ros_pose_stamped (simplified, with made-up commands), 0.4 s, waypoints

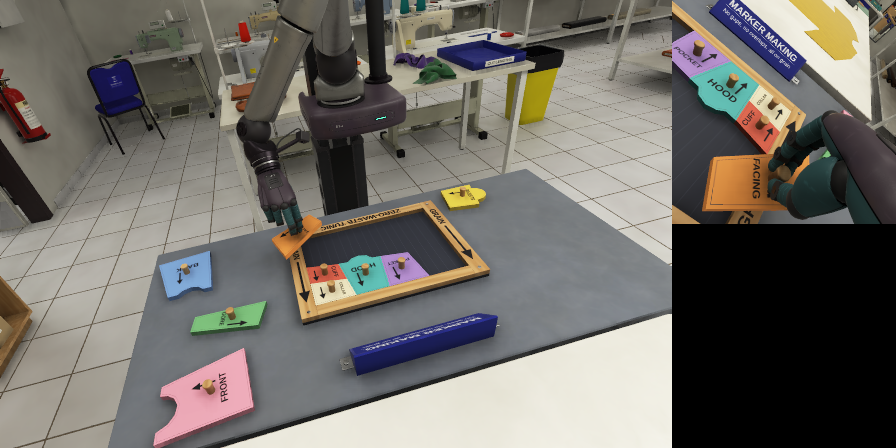R 411 -215 938, 5 5 -100, 99 12 5, 6, tips 16 36 124, 24 56 126, 7 58 125, -10 42 57, -22 41 52. Base. Camera 1116 -212 1431, -80 11 -59, 22 97 -12
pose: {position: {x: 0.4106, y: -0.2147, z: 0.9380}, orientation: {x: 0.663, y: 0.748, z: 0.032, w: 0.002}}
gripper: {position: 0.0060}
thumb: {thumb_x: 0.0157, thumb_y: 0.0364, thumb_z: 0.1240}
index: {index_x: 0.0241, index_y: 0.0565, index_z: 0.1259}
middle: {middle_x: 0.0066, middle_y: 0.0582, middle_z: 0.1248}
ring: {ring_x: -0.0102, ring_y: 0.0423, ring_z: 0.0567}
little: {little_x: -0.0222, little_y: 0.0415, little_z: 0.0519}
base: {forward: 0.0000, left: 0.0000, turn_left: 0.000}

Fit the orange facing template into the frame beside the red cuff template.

pose: {position: {x: 0.4137, y: -0.1925, z: 0.9366}, orientation: {x: 0.442, y: 0.896, z: 0.033, w: -0.018}}
gripper: {position: 0.0000}
thumb: {thumb_x: 0.0164, thumb_y: 0.0440, thumb_z: 0.1219}
index: {index_x: 0.0231, index_y: 0.0524, index_z: 0.1242}
middle: {middle_x: 0.0063, middle_y: 0.0556, middle_z: 0.1241}
ring: {ring_x: -0.0104, ring_y: 0.0421, ring_z: 0.0568}
little: {little_x: -0.0219, little_y: 0.0415, little_z: 0.0518}
